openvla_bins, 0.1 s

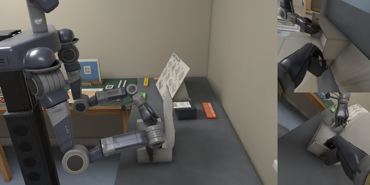R 57 296 1109, 5 88 46, -1 -46 89, 19, tips 15 33 122, 21 67 125, 4 68 125, -12 68 121, -27 65 109. L 92 187 1317, 65 69 31, -3 -38 92, 0, tips 18 -37 107, 19 -51 108, 6 -45 62, -10 -43 56, -22 -42 51. Base. Camera 749, -5 -92 -40

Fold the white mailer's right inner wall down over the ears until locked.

128 127 127 134 126 128 11 128 128 127 128 127 127 128 128 128 128 127 127 128 128 128 128 128 128 128 128 128 0 128 128 128 128 128 128 128 128 128 128 128 128 128 128 128 128 128 128
